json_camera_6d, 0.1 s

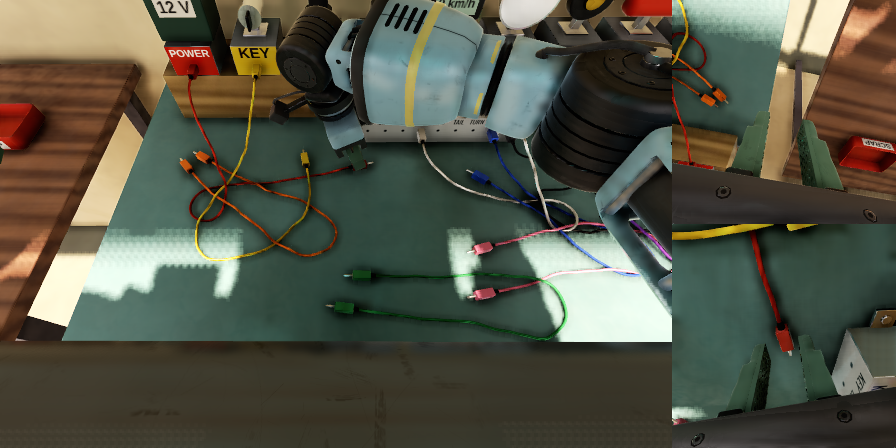R 35 -122 558, 30 41 86, -22 -85 48, 27. L -402 -78 346, 0 20 98, -100 -1 1, 27. Base. Head 0 60. Camera 461, 0 -50 -87
{"right": {"position": [0.035, -0.122, 0.558], "rotation": [-0.927, 0.337, 0.164, -0.222, -0.847, 0.484], "gripper": 0.027}, "left": {"position": [-0.402, -0.078, 0.346], "rotation": [-0.009, 0.979, -0.201, -1.000, -0.008, 0.006], "gripper": 0.027}, "base": [0.000, 0.000, 0.000], "head": [0.002, 1.051]}

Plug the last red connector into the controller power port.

{"right": {"position": [0.035, -0.114, 0.572], "rotation": [-0.920, 0.364, 0.148, -0.255, -0.840, 0.479], "gripper": 0.027}, "left": {"position": [-0.402, -0.078, 0.346], "rotation": [-0.010, 0.979, -0.201, -1.000, -0.009, 0.006], "gripper": 0.027}, "base": [0.000, 0.000, 0.000], "head": [0.003, 1.051]}
